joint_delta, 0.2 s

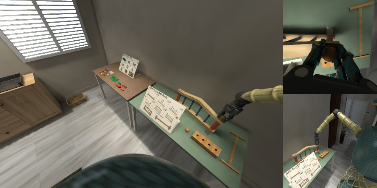R joints 127 34 10 94 -48 -40 -108, 762 -445 223, 1 -1 -100, -82 -57 0, 34. Torso joints 789. Base. Camera 129 28 883, 69 26 -68, 35 -94 0

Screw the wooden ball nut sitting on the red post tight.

R504468467499557521651466 B500500500
